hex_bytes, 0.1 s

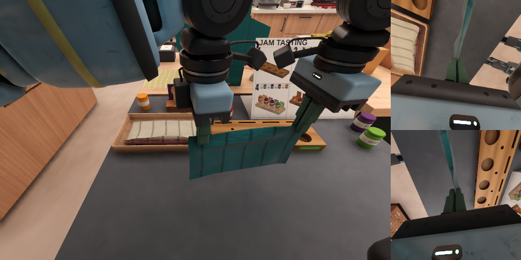R 216 215 253, -1 100 0, -17 -1 99, 3. L 13 215 221, -1 100 0, 17 0 -98, 2. Base. Head -14 42. Camera 409, 0 67 74, 100 0 0

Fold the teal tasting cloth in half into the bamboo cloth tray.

800800800800800800FFF800800800800800800FFF83D8388A3800800
